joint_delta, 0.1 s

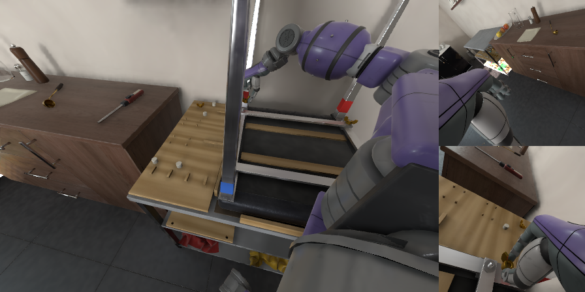R joints 120 100 -79 89 107 -61 -27, 447 -545 131, 1 0 -100, 97 23 0, 5, tips 15 32 124, 16 59 125, 6 45 63, -10 43 56. L joints 37 121 39 81 115 -92 11, 435 408 466, 0 0 -100, -100 0 0, 96, tips 15 12 123, 21 -106 124, 4 -106 125, -13 -107 122. Torso joints 268. Base. Head -50 45. Camera 179 -62 409, 45 -54 -71, -77 -64 0

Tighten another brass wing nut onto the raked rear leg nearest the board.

R494506497523494513516495t502513496i501488496m500500500r500500500 B500500500
